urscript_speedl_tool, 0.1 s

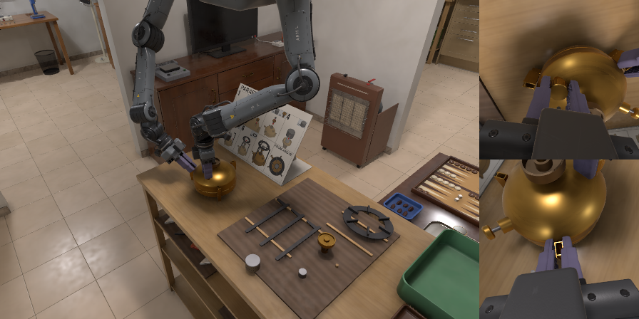R -211 789 1034, 68 71 -21, -30 0 -95, 12. L -137 746 946, -1 100 0, -31 0 95, 26. Base. Camera 854, -1 59 81, 100 2 0

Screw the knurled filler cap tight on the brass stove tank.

speedl(in_tool([0.000, 0.000, 0.000, 0.00, 0.00, 0.00]), a=5) # right
rq_move(255) # right
speedl(in_tool([0.002, 0.004, 0.000, -0.01, 0.00, 2.08]), a=5) # left
rq_move(255) # left
set_base([0.000, 0.000, 0.00])
